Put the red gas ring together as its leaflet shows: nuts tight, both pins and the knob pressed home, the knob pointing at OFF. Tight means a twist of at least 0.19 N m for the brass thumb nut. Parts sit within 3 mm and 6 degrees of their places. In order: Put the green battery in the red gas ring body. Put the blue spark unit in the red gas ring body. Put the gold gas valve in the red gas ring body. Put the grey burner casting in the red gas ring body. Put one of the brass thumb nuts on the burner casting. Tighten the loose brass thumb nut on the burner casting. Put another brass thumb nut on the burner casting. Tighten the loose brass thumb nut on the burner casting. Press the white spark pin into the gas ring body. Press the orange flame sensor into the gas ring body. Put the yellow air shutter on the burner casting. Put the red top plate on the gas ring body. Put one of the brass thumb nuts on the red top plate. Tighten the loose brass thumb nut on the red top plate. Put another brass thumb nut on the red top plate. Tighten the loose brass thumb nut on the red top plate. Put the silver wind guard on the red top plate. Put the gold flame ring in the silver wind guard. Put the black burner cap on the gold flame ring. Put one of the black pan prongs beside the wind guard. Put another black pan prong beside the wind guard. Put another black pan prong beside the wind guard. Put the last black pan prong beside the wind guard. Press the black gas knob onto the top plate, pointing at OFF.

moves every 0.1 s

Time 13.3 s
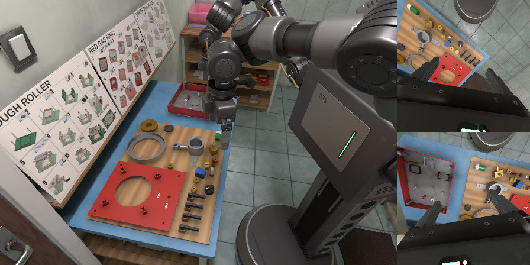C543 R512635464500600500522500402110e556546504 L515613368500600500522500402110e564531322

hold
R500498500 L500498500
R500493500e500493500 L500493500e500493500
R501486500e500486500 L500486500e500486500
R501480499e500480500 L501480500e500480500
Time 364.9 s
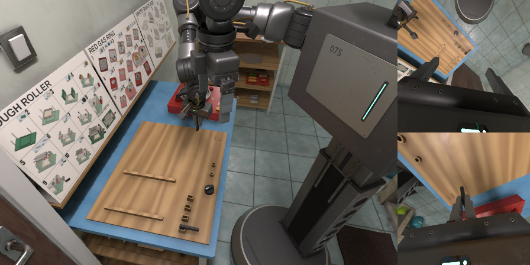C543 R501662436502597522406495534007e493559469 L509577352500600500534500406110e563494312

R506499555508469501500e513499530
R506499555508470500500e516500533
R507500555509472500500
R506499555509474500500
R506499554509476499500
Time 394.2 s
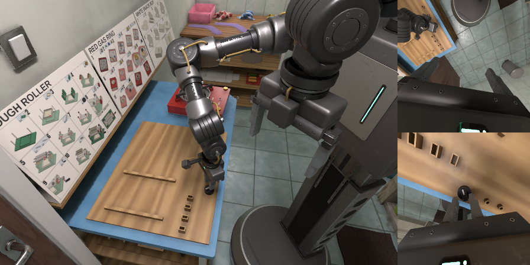C543 R512683371500600500454500589025e490583419 L538577318500600500562500421110e584490274

R500514501500495500500
R500514501
R501511500
R500508500
hold
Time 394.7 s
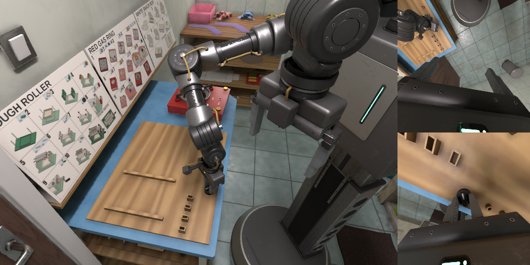C543 R512689372500600500450500587025e491587419 L538577318500600500562500421110e584490274

hold
hold
R500500500500500500475
hold
hold
hold
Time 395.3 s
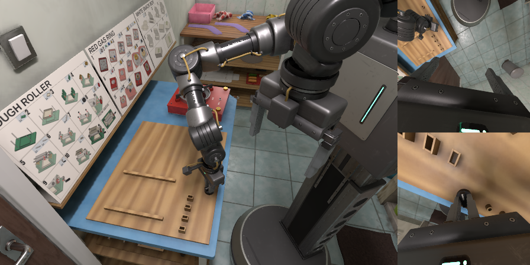C543 R512690372500600500450500587011e491588419 L538577318500600500562500421110e584490274

hold
hold
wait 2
R500493500
R500485500
R500477500
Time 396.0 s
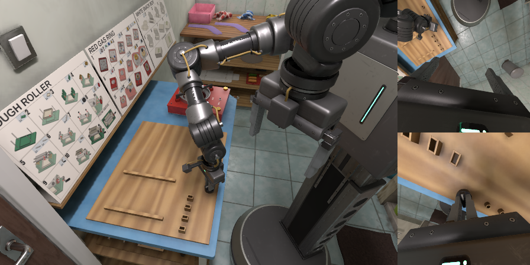C543 R512686372500600500450500587011e491585419 L538577318500600500562500421110e584490274

R501471501
R501465506
R502463511
R502471518
R503481521
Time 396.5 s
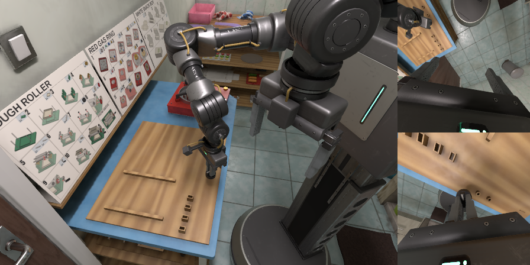C543 R513669377500600500450500587011e488573424 L538577318500600500562500421110e584490274

R503490518e498489514
R502495512
R501498505
R500499501
hold
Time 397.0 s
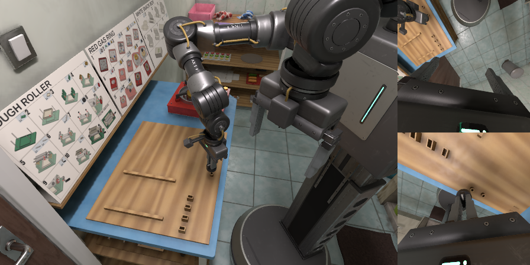C543 R513667382500600500450500587011e488570429 L538577318500600500562500421110e584490274

hold
hold
hold
R500500501
hold
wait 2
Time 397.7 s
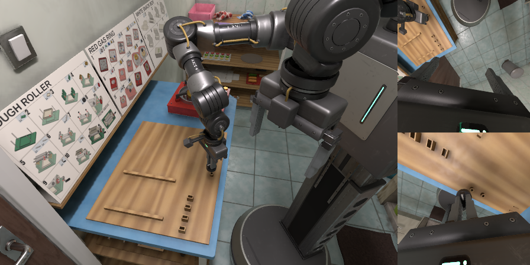C543 R513667382500600500450500587011e487570429 L538577318500600500562500421110e584490274

R502498508
R503496517500501500500
R504496530500503500500
R505498541500506500500
R507499549500507500500
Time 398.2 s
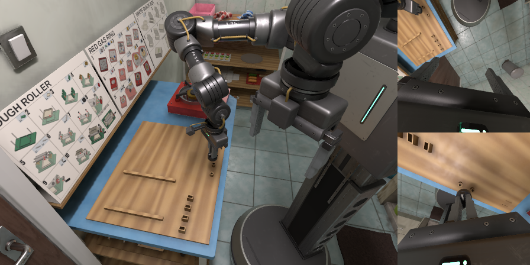C543 R515666396500600500456500590011e487570440 L538577318500600500562500421110e584490274

R508500553500508500500
R508500554500509500500e511498554
R508500553501510500500
R507499552501511500500
R507500553500512500500
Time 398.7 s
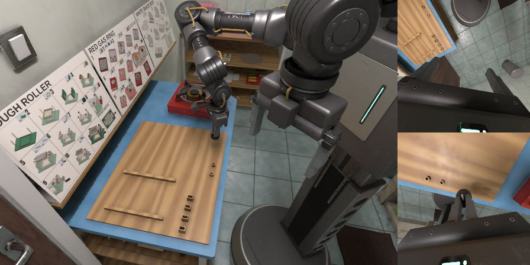C543 R519666424500600500473500596011e494570470 L538577318500600500562500421110e584490274

R508500553500512500500
R508500553500512500500
R508500553500512500500
R508500553501512500500
R508500553501512500500
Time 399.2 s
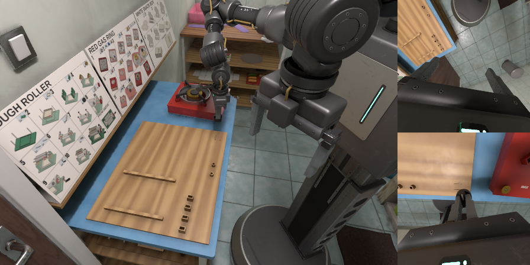C543 R523666453500600500495500600011e518570505 L538577318500600500562500421110e584490274

R507500553500512500500
R507500553500512500500
R508500553500511500500
R508500553501510500500
R507500552501510500500
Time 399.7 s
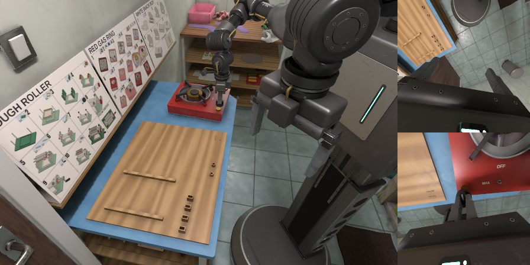C543 R527666481500600500515500599011e554570525 L538577318500600500562500421110e584490274

R506501550501509500500
R506502546500507500500
R506504539500505500500
R504506531501504500500
R502507520
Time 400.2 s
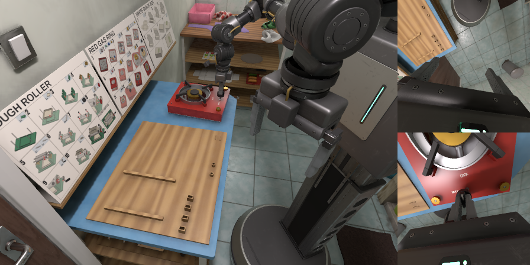C543 R529668502501600500526500597011e574569530 L538577318500600500562500421110e584490274

R501507510e507503501
hold
hold
hold
R500500500
R500500500500501500500
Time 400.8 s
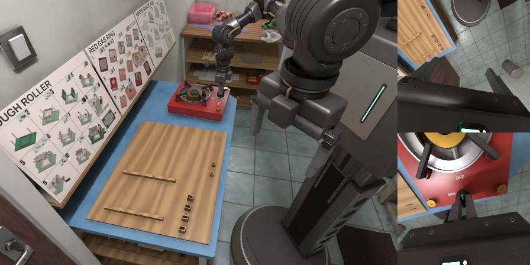C543 R530669504500600500526500597011e575570530 L538577318500600500561500421110e584490274

hold
hold
hold
R500504500
R500507500
R499508500500501500500
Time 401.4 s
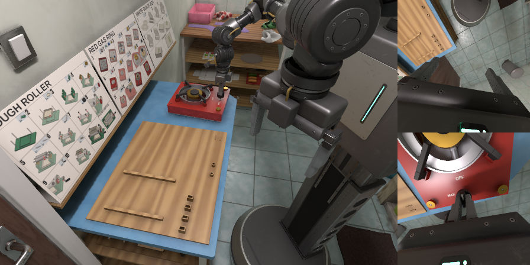C543 R530671504500600500526500596011e574570529 L538577318500600500562500421110e584490274

R500507500
R500506500
R501505500
hold
hold
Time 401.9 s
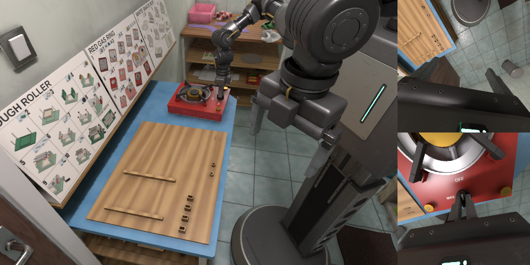C543 R530674504500600500527500596011e573570529 L538577318500600500562500421110e584490274

R500500499
hold
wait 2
R500502500
R500504500
R500505500
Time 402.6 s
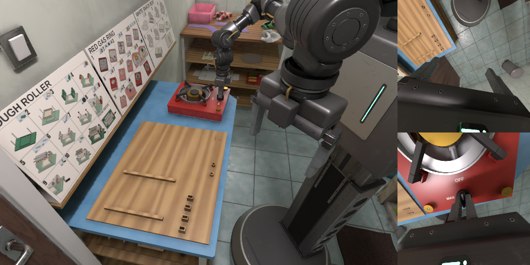C543 R530675504500600500527500596011e572570529 L538577318500600500562500421110e584490274

R500505500
R500505500
R500506500
R500507500
hold
